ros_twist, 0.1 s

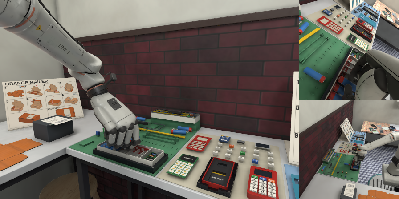R 538 136 25, 10 21 -97, 2 -98 -21, 3, tips 24 49 155, 25 83 157, 9 64 89, -14 61 80, -31 59 72. Base. Camera 97 -271 309, 83 53 -20, 53 -85 -3

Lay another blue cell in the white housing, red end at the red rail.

twist: {linear: {x: -0.011, y: 0.003, z: -0.008}, angular: {x: 0.02, y: 0.10, z: 0.00}}
gripper: {position: 0.000}
thumb: {thumb_x: 0.000, thumb_y: 0.000, thumb_z: 0.000}
index: {index_x: 0.000, index_y: 0.000, index_z: 0.000}
middle: {middle_x: 0.000, middle_y: 0.000, middle_z: 0.000}
ring: {ring_x: 0.000, ring_y: 0.000, ring_z: 0.000}
little: {little_x: 0.000, little_y: 0.000, little_z: 0.000}
cmd_vel: {linear: {x: 0.000, y: 0.000}, angular: {z: 0.00}}
